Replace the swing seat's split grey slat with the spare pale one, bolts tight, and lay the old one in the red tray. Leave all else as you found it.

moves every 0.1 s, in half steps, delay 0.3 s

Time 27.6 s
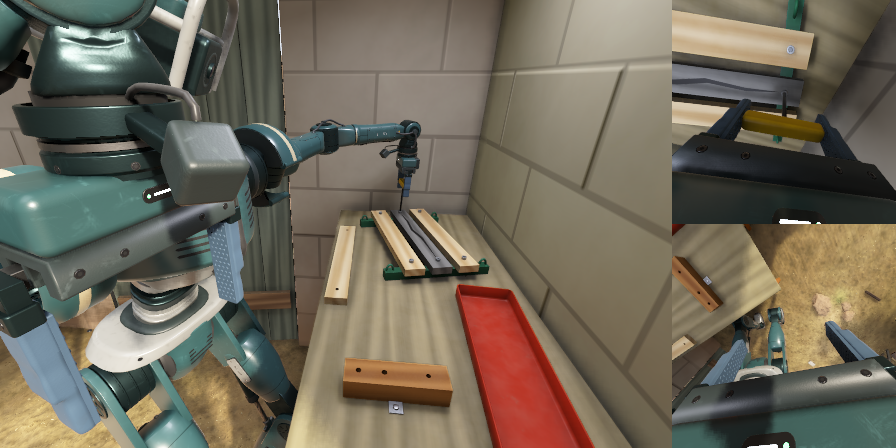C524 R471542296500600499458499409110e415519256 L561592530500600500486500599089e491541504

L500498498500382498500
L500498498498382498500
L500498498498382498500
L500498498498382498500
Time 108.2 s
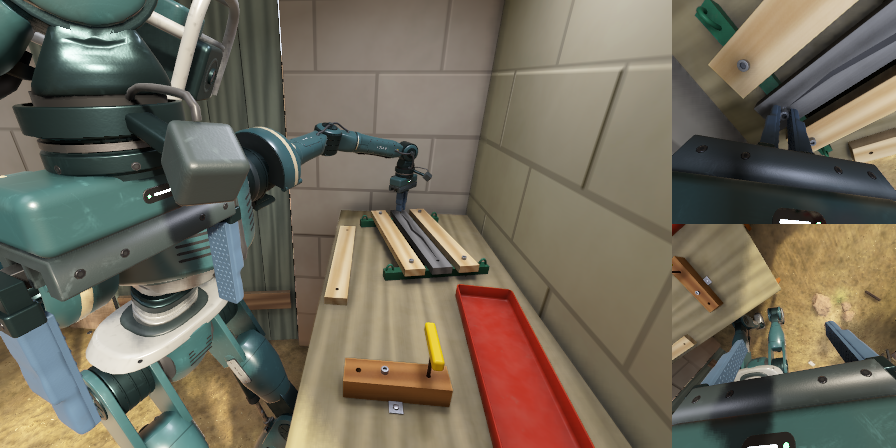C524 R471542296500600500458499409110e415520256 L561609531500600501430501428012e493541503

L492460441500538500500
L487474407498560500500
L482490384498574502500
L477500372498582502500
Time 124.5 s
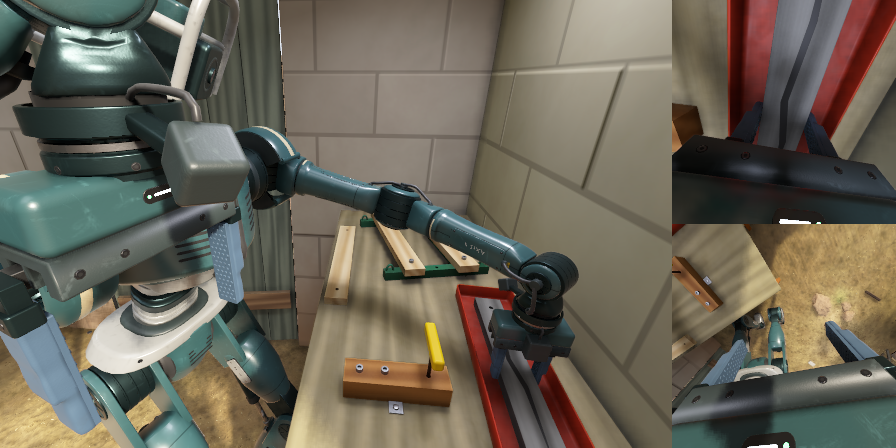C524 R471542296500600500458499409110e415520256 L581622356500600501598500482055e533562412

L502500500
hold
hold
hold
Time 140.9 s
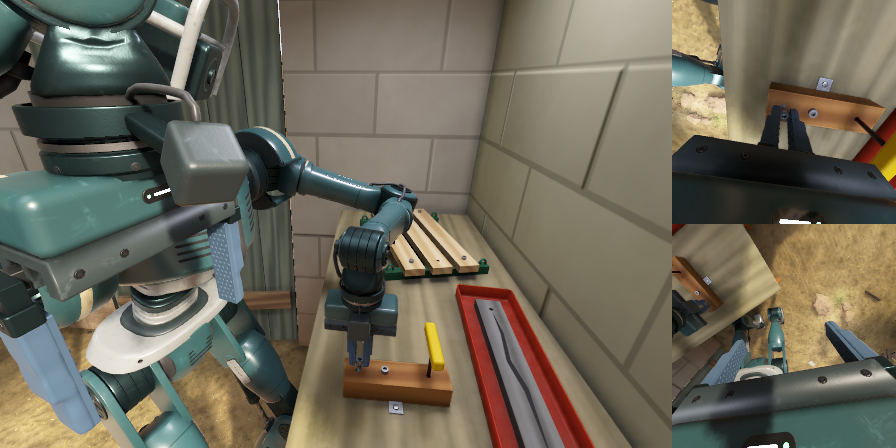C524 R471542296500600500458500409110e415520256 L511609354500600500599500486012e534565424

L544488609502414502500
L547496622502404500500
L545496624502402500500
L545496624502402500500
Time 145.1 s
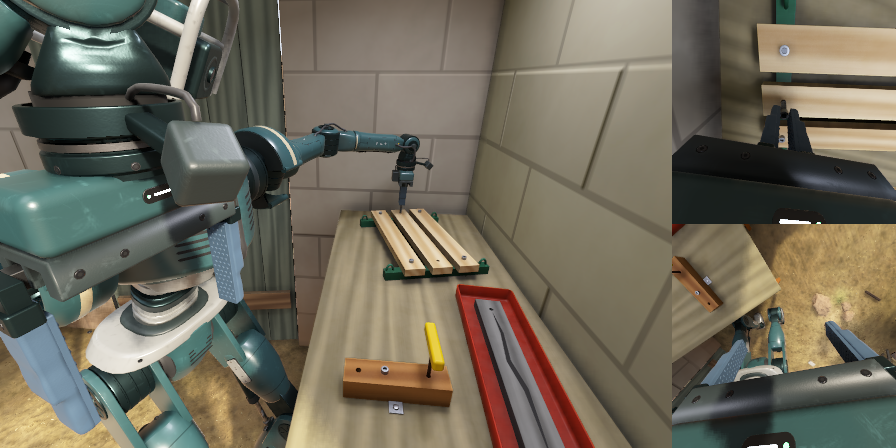C524 R471542296500600500458500409110e415520256 L561603530500600500493500400012e492543504

hold
L498508500
L496516502
L498520502
L500520500
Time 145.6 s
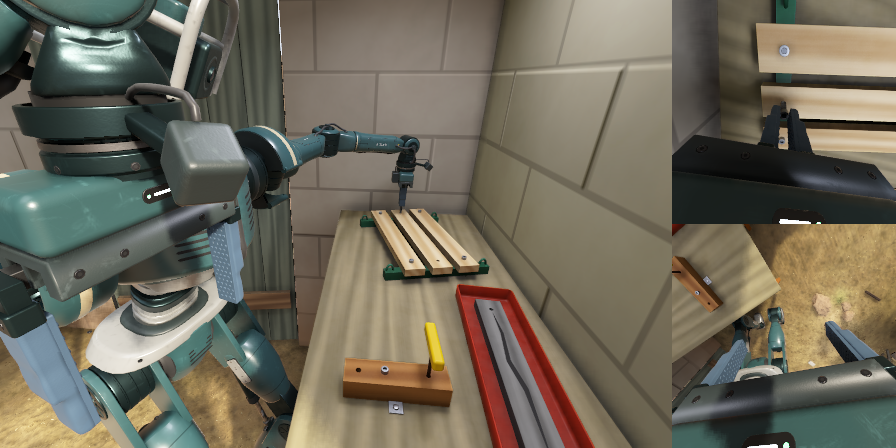C524 R471542296500600500458500409110e415520256 L561604530500600500493500400012e492543504

L500518500
L500516500
L500512500
L500510498
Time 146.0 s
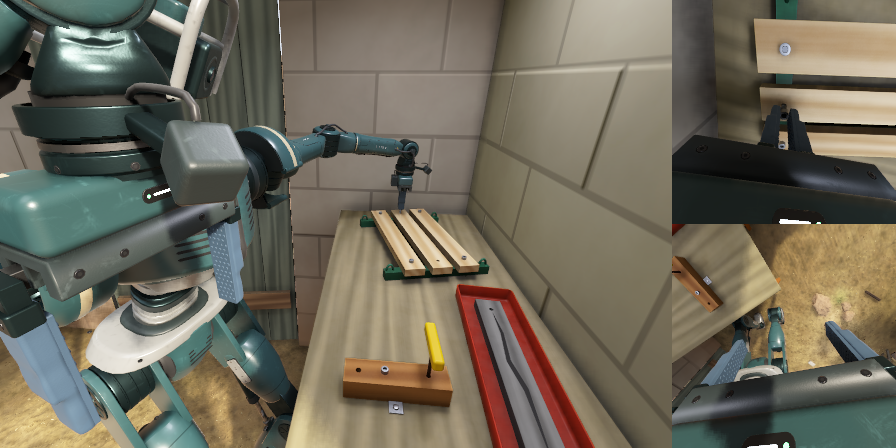C524 R471542296500600500458500409110e415520256 L561608530500600500493500400012e492543504

L500506498498500500500
L500502498
hold
hold
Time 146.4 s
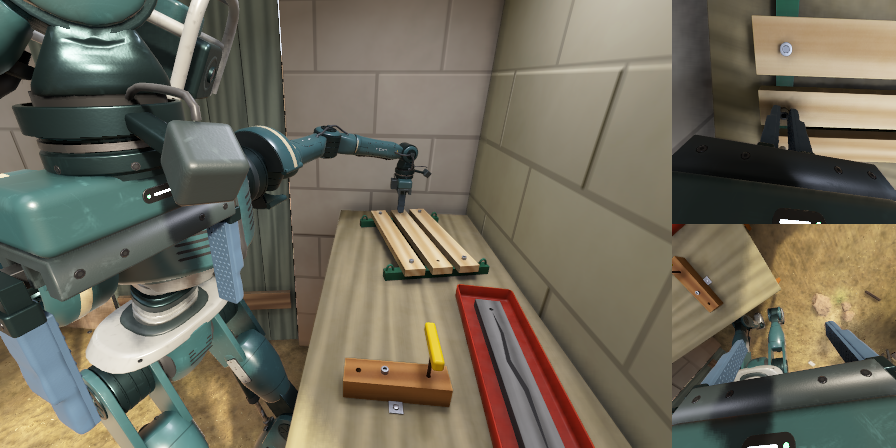C524 R471542296500600500458499409110e415520256 L561611531500600500493500400012e492544503

L500502498498550500500
L500502498498598502500
L500502500498614502500
L500502500498616502500
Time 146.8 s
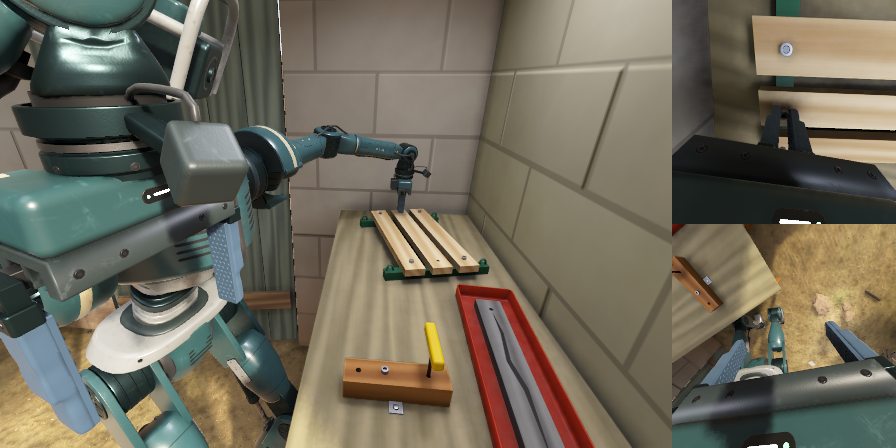C524 R471542296500600500458500409110e415520256 L561611531500600500493500400012e492544503

L500502500498616500500
L500502500498618500500
L500502500498616502500
L500502500500616502500
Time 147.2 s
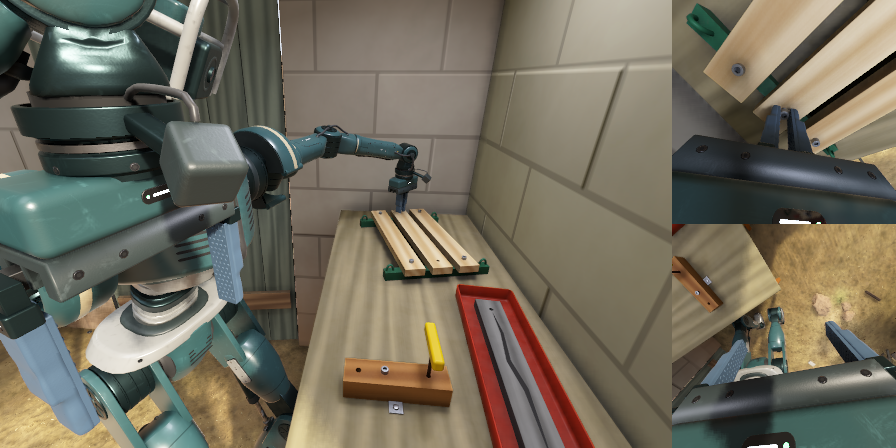C524 R471542296500600500458500409110e415520256 L561611531500600500418500442012e492544503

L500502500500616502500
L500502500498618502500
L500502500498616502500
L500502500498616500500e498504504
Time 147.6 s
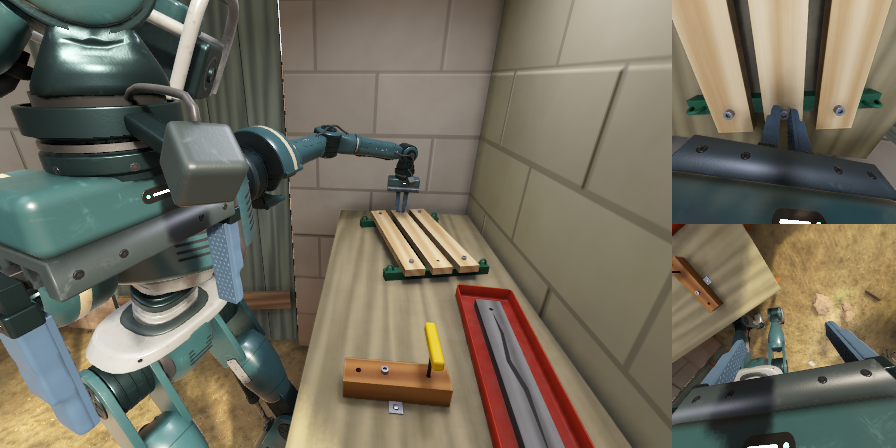C524 R471542296500600500458500409110e415520256 L561611531500600500403500525012e492543503

L500502500498616500500
L500502500498616502500
L500502500498618502500
L502502500498616502500
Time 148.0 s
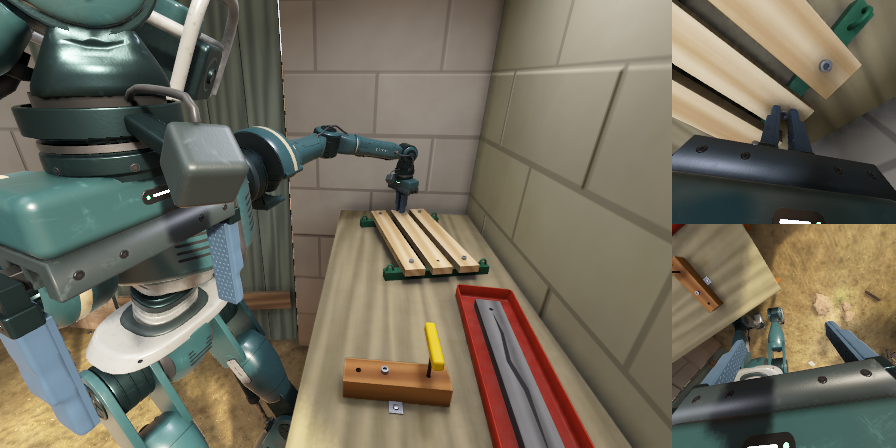C524 R471542296500600500458500409110e415520256 L561611531500600500456500590012e492544503

L502502500498614500500
L502502500498616500500
L502502500498616502500
L502502500498616502500
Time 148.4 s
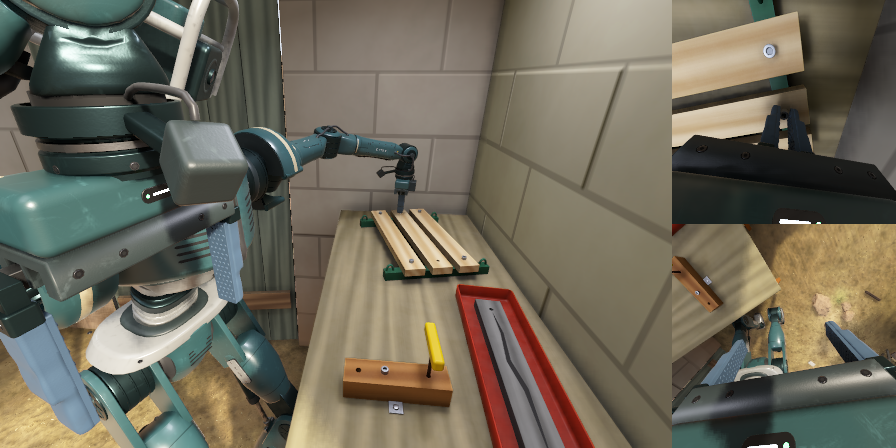C524 R471542296500600500458500409110e416520256 L561611531500600500540500592012e492544503

L502502500498616500500
L502502500498616500500
L502502500498616502500
L502502500498616502500
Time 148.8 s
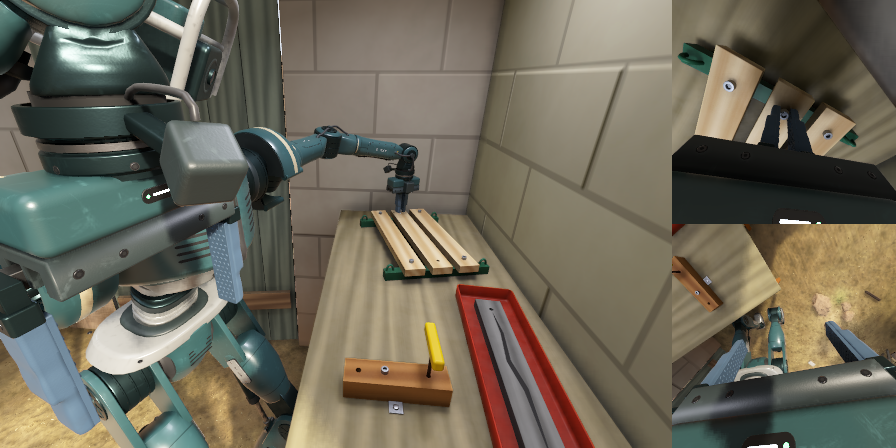C524 R471542296500600500458500409110e416520256 L561611531500600500596500529012e493544503

L502502500498618500500
L502502498498608500500
L502500500500568500500
hold
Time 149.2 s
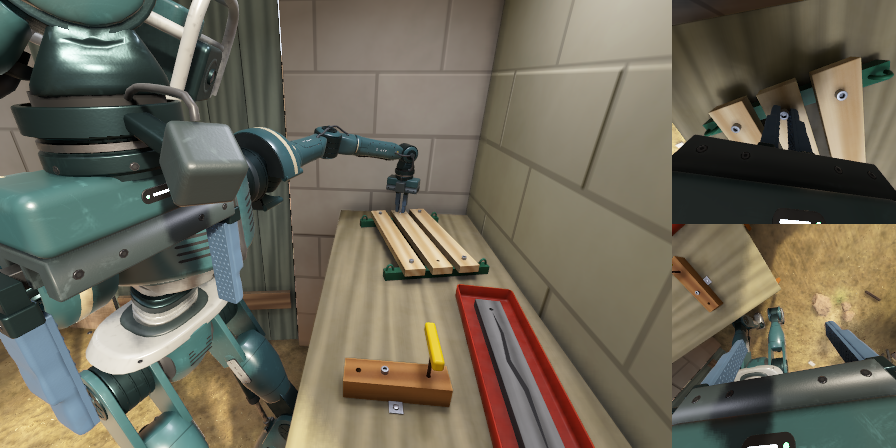C524 R471542296500600500458500409110e415520256 L561611531500600500584500446012e493544503

hold
hold
L502500500500500500510
L502500500500500500507
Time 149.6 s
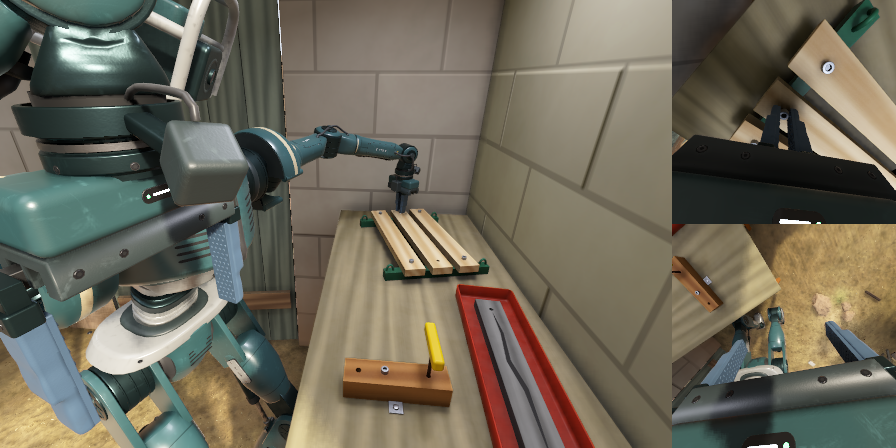C524 R471542296500600500458500409110e415520256 L561611531500600500556500417012e493544503

L500500500
hold
L498500500500472500500
L500500500500426500500
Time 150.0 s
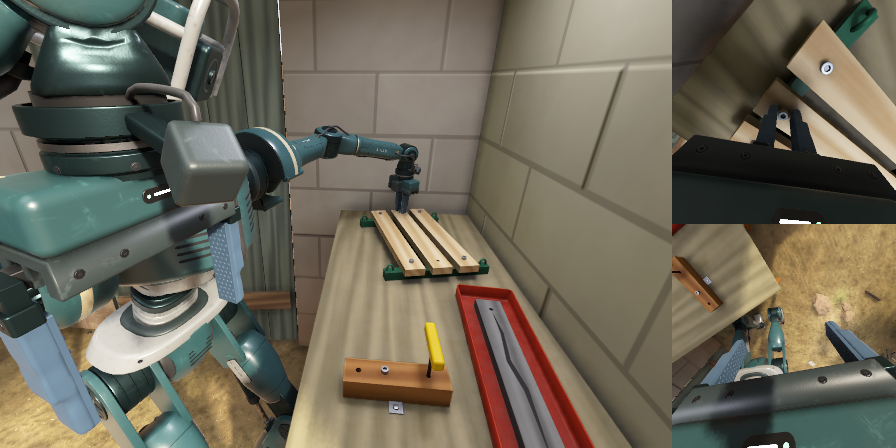C524 R471542296500600500458499409110e415520256 L561611531500600500555500417019e493544503

L500500500502394498500
L500500500502384498500
L500500500502382498500
L500500500502382500500
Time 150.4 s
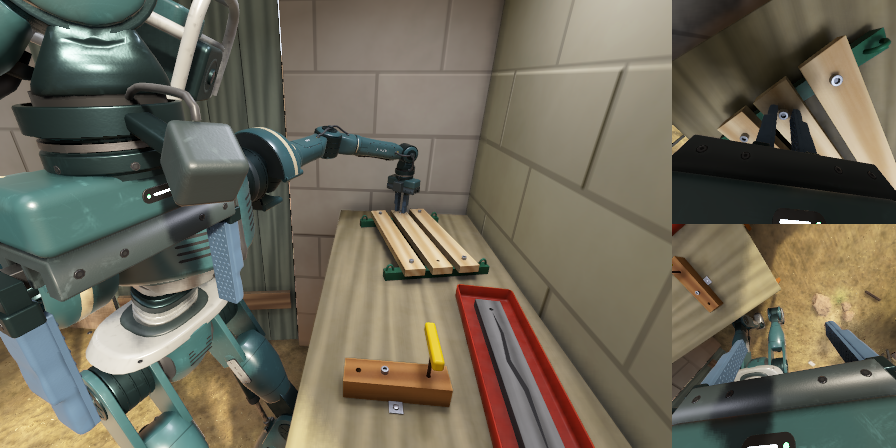C524 R471542296500600500458499409110e415520256 L561611531500600500581500441019e493544503

L500500500500382500500
L500500500500382498500
L500500500502382498500
L498500500502382498500
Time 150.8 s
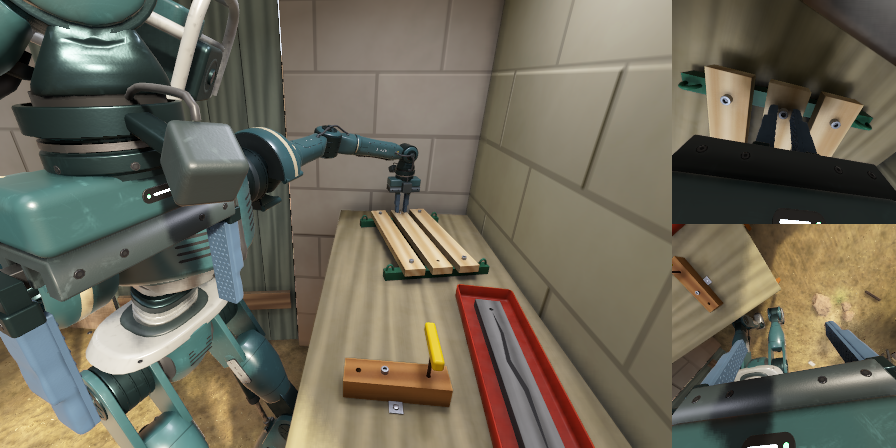C524 R471542296500600500458499409110e415520256 L561611531500600500597500525019e493543503

L498500500502384500500
L500500502502382500500
L502500500502382498500
L500500500502382498500
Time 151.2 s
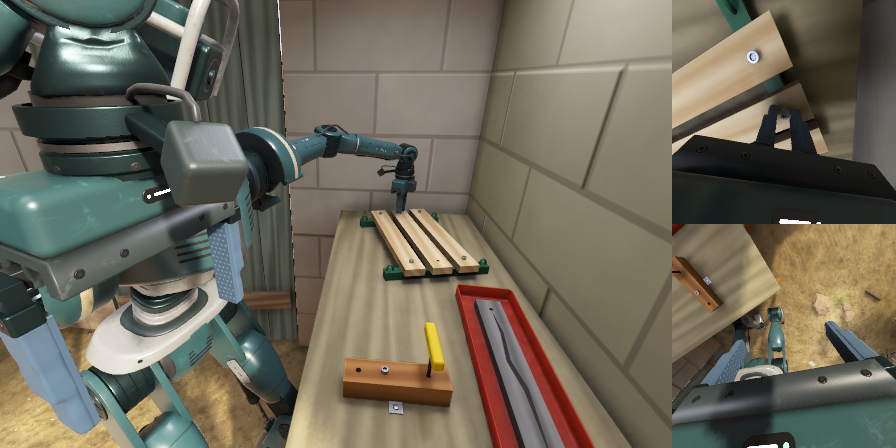C524 R471542296500600500458499409110e415520256 L561611530500600500543500590019e492543503

L500498500502382498500
L500500500502382498500
L500500500500382498500
L500500500500380500500
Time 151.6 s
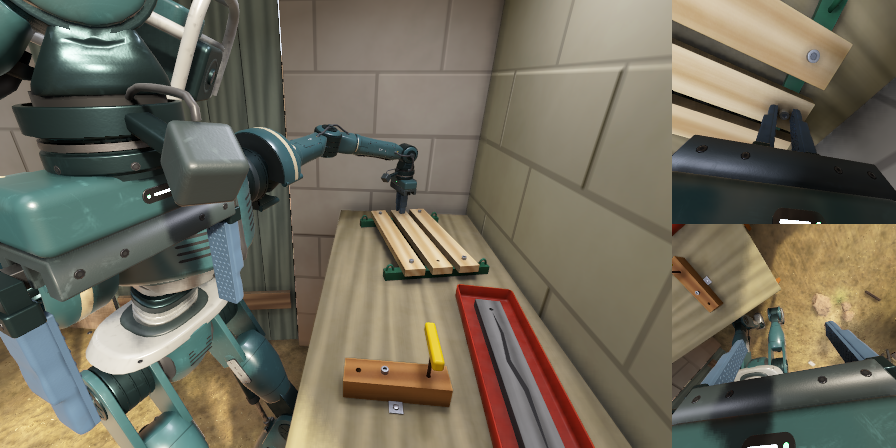C524 R471542296500600500458500409110e415520256 L561611531500600500458500591019e493543503

L500498502502382500500
L500500500502382500500
L498500500502382498500
L498500500502382498500
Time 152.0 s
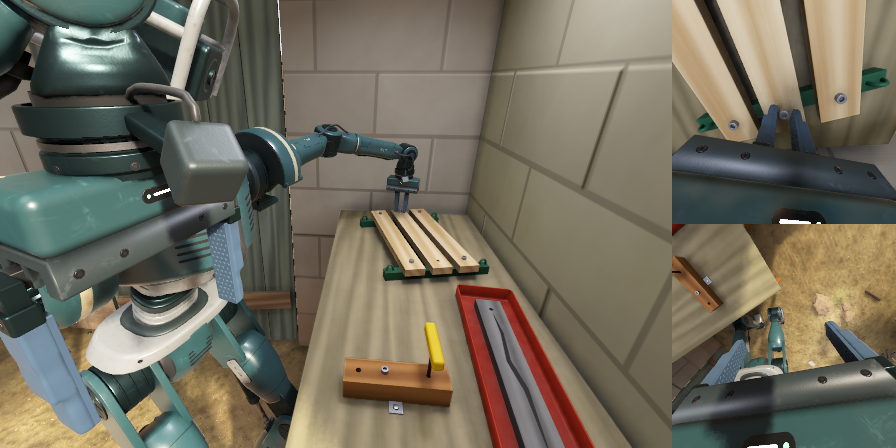C524 R471542296500600500458500409110e415520256 L561611531500600500403500526019e493543503

L500500500502382498500
L500500500500382500500e500508502
L500500500500382500500
L500500500502382498500
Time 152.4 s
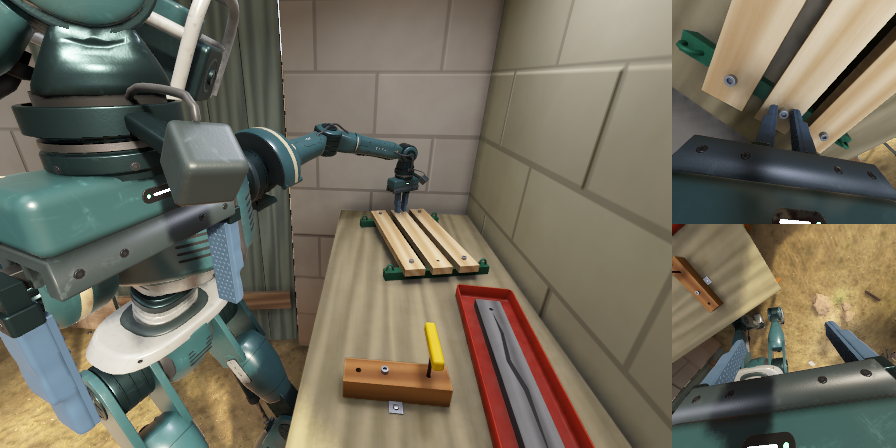C524 R471542296500600500458500409110e415520256 L561610531500600501418501442019e492542503

L500500500502408500481
L500500500500456500500
hold
L500500500500500500500
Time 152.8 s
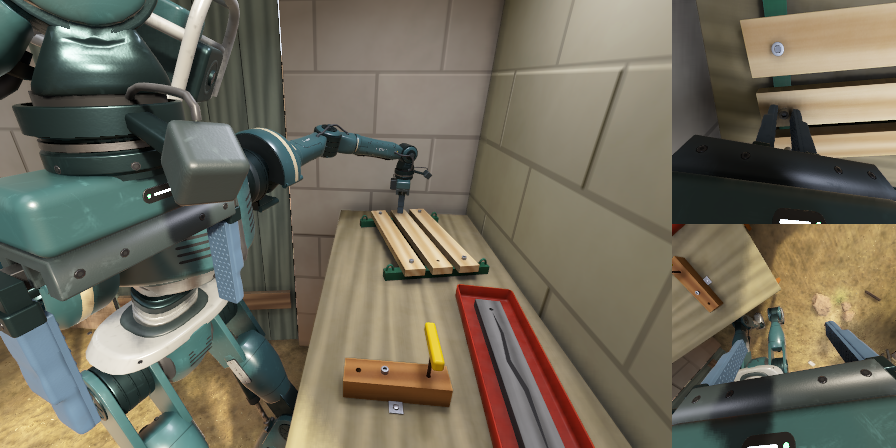C524 R471542296500600500458499409110e416521256 L561610531500600501490501401018e492543503

L500500500500526500500
L500500500498572500500
L500500500498606500500
L500502500498616502500
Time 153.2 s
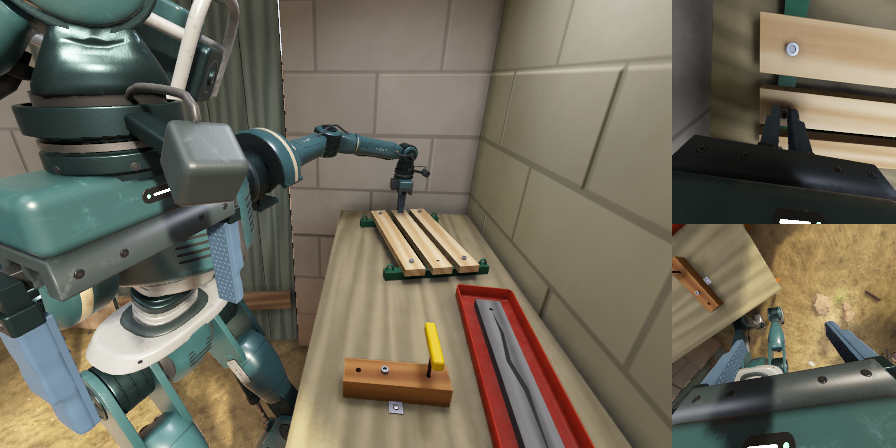C524 R471542296500600500458499409110e416521256 L561610531500600500499500400012e493543503

L500502500500616502500
L500500500498618502500
L500500498498620502500
L500500498498620500500
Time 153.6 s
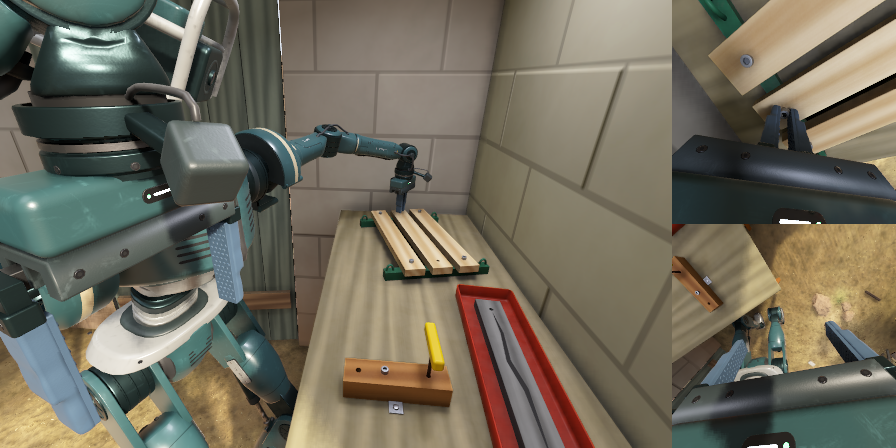C524 R471542296500600500458500409110e416521256 L561610531500600500430500428012e492543503

L500500498498618500500
L500500498498618502500
L500500498498618502500
L498500498498618502500
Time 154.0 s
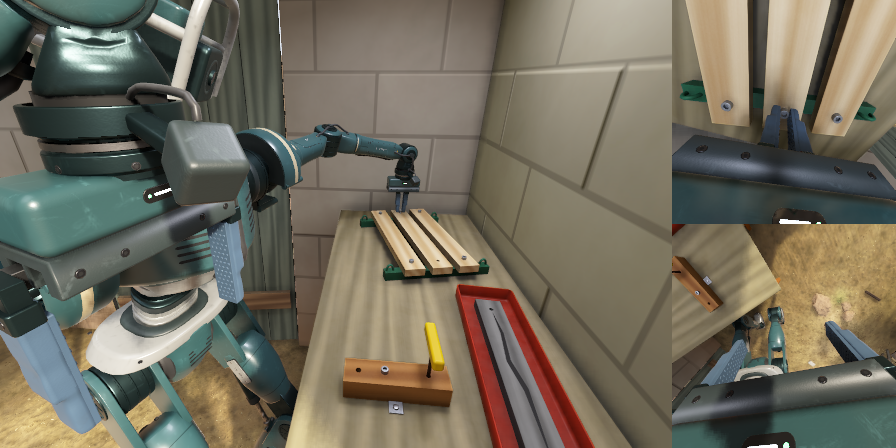C524 R471542296500600500458499409110e416521256 L561610531501600500400500508012e492543503

L498500500498618502500
L498500500498618502500
L498500500498618502500
L498500500498618502500
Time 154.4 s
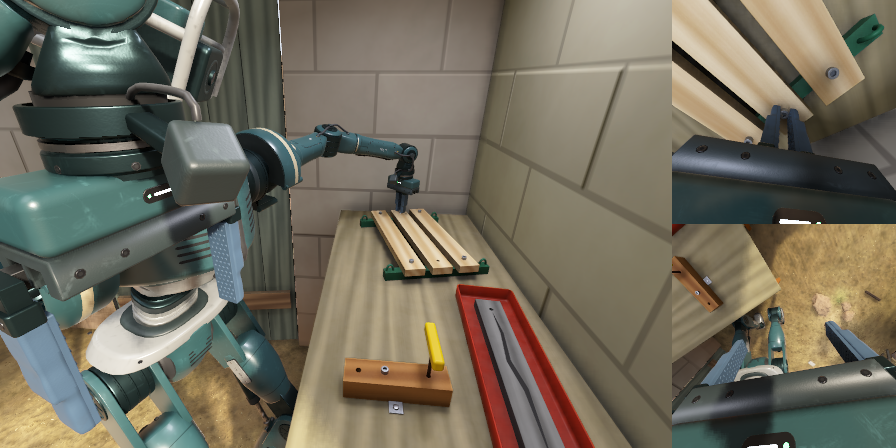C524 R471542296500600500458499409110e416521256 L561610531500600500434500575012e493542503

L498500500498618502500
L498500500498616502500
L498500500498618502500
L498500500498618502500
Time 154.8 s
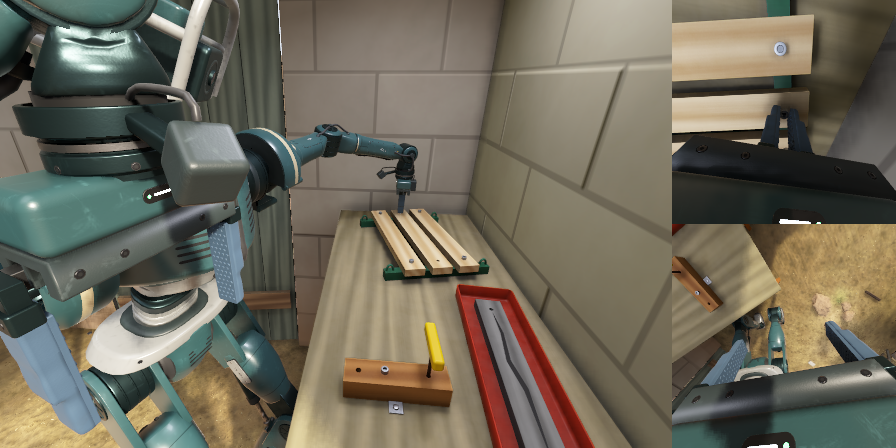C524 R471542296500600500458499409110e416521256 L561610531500600500526500597012e493542503

L500500500498618502500e500506502
L500500500498618502500
L500500500498618502500
L500500500498618502500
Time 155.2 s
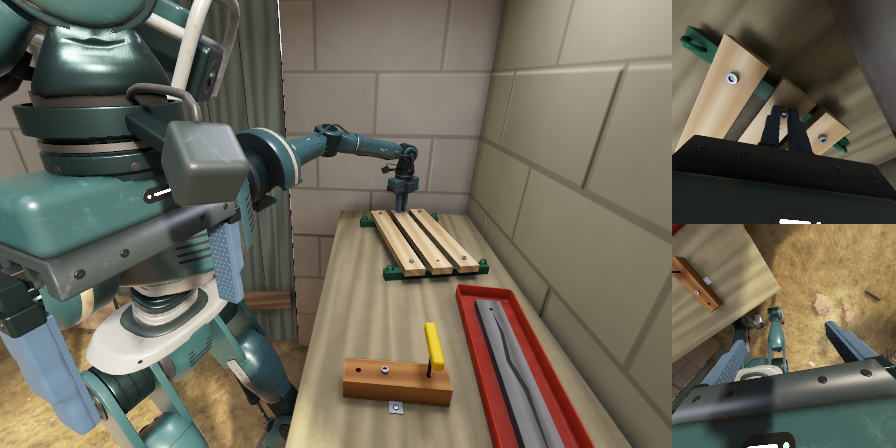C524 R471542296500600500458499409110e416521256 L561611530500600500591500542012e493542503

L500500500498618500500
L500500500498618500500
L500500500500592502500
L500500500500546502500
